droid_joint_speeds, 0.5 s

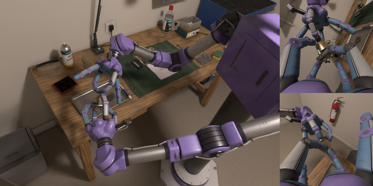R joints 24 18 97 93 -90 109, 713 -176 291, 53 73 -44, 51 -68 -53, 3, tips 0 -11 163, 134 0 167, 0 12 164, -134 0 167. L joints 52 -9 30 -127 101 123, 727 -129 255, -4 -100 0, -95 4 -32, 38, tips 0 27 176, 60 0 179, -5 -30 178, -59 0 178. Camera 782 438 993, -27 -61 -75, -95 30 10

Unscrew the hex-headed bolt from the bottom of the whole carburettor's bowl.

[0.00, -0.03, -0.02, -0.01, -0.01, -0.04, 1.00, 0.000, 0.000, 0.000, -0.011, 0.000, 0.007, 0.000, 0.000, 0.000, 0.025, 0.000, 0.013, 0.00, 0.00, 0.00, 0.00, 0.00, 0.00, 0.88, 0.000, 0.000, 0.000, 0.000, 0.000, 0.000, 0.000, 0.000, 0.000, 0.000, 0.000, 0.000]
